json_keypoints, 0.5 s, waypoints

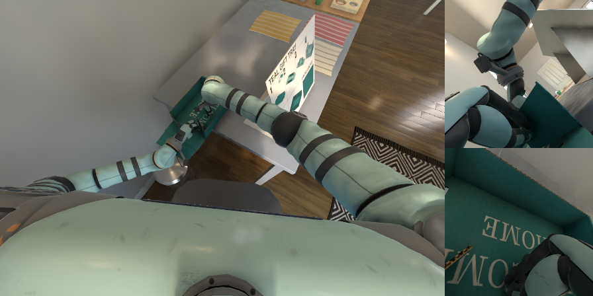R 505 116 812, -21 -12 -97, 83 50 -24, 0, tips 10 30 103, 18 36 103, 4 39 103. L 416 156 837, 71 -35 -62, -55 28 -79, 0, tips 13 -36 104, 18 -44 105, 4 -41 105. Base. Head 6 63. Camera 90 8 1400, 38 4 -92, 10 -100 -1
{"right": {"points": [529.9, 130.8, 928.6, 496.8, 111.4, 814.5, 513.4, 121.5, 809.7], "thumb": [10.4, 29.8, 103.1], "index": [17.7, 36.1, 103.3], "middle": [3.6, 38.6, 103.4]}, "left": {"points": [331.6, 198.5, 910.7, 410.7, 159.2, 828.9, 421.7, 153.6, 844.7], "thumb": [12.5, -36.0, 104.3], "index": [18.0, -43.6, 105.2], "middle": [3.6, -40.9, 104.8]}, "base": [0.0, 0.0, 0.000], "head": [0.099, 1.100]}

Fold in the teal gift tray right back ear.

{"right": {"points": [528.8, 129.6, 922.5, 495.6, 110.4, 808.3, 512.2, 120.5, 803.5], "thumb": [11.6, 31.3, 102.2], "index": [18.2, 40.2, 104.4], "middle": [3.0, 40.6, 104.1]}, "left": {"points": [310.2, 211.2, 911.0, 389.3, 172.0, 829.2, 400.4, 166.4, 844.9], "thumb": [12.6, -38.9, 102.7], "index": [17.6, -41.7, 104.5], "middle": [3.7, -40.2, 105.0]}}
